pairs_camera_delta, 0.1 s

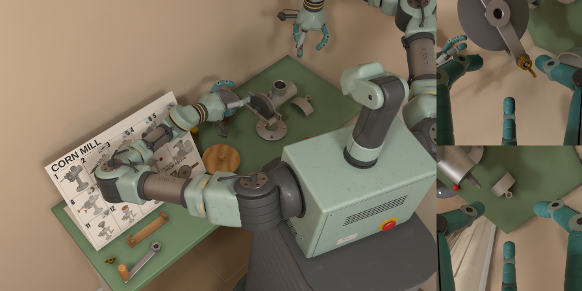R 283 -322 1470, 0 61 79, 51 -68 53, 68, tips 0 -42 146, 37 21 146, -36 21 147. L 60 -154 1440, 72 -36 59, -18 73 66, 73, tips 0 44 147, 38 -22 147, -39 -22 147. Base. Camera 1227, 0 -62 -79

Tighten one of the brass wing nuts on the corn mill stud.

R: position x=+0 y=+0 z=+0 grip=-1 thumb thumb_x=+0 thumb_y=+0 thumb_z=+0 index index_x=+0 index_y=+0 index_z=+0 middle middle_x=+0 middle_y=+0 middle_z=-1 | L: position x=-7 y=-14 z=-6 rotation rx=+0.0 ry=+0.0 rz=+0.0 grip=-1 thumb thumb_x=+0 thumb_y=+0 thumb_z=+0 index index_x=+0 index_y=+0 index_z=+0 middle middle_x=+0 middle_y=+0 middle_z=-1 | base forward=+0 left=+0 turn_left=+0.0
